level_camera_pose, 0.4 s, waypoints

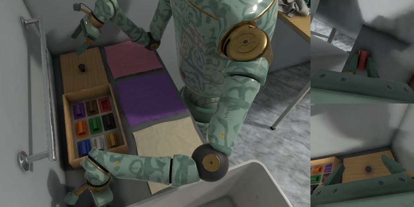R -343 605 763, -72 65 -27, -35 -1 94, 110. L -188 760 151, -16 94 -30, -53 17 83, 25. Base. Camera 782, 0 81 59, 100 1 0
R414651441428565473465499594110 L453690288484594470447517583025 B500500500

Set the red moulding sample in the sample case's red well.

L455679294482594472452517586022
